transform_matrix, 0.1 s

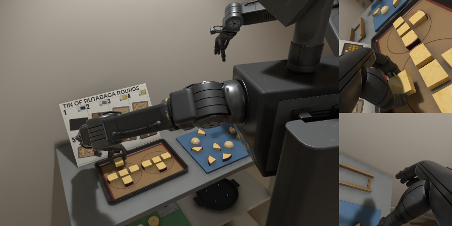R 568 22 430, 0 0 -100, 100 0 0, 81, tips 13 -10 103, 18 89 104, 3 90 105, -11 90 102, -24 88 86. L 425 511 49, 1 0 -100, -44 90 0, 31, tips 11 -18 104, 20 -60 105, 5 -63 105, -8 -36 47, -18 -35 43. Base. Camera -439 359 781, 85 -9 -51, -14 -99 -6
right matrix: 0.000 1.000 -0.002 0.568 1.000 0.000 -0.002 0.022 -0.002 -0.002 -1.000 0.430; gripper: 0.081; thumb: 0.013 -0.010 0.103; index: 0.018 0.089 0.104; middle: 0.003 0.090 0.105; ring: -0.011 0.090 0.102; little: -0.024 0.088 0.086
left matrix: -0.898 -0.439 0.006 0.425 -0.439 0.898 0.001 0.511 -0.006 -0.002 -1.000 0.049; gripper: 0.031; thumb: 0.011 -0.018 0.104; index: 0.020 -0.060 0.105; middle: 0.005 -0.063 0.105; ring: -0.008 -0.036 0.047; little: -0.018 -0.035 0.043
base: 0.000 0.000 0.000

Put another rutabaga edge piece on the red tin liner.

left matrix: -0.898 -0.439 0.006 0.424 -0.439 0.898 0.002 0.509 -0.006 -0.001 -1.000 0.049; gripper: 0.016; thumb: 0.013 -0.032 0.101; index: 0.020 -0.054 0.104; middle: 0.005 -0.054 0.103; ring: -0.008 -0.035 0.047; little: -0.018 -0.034 0.044
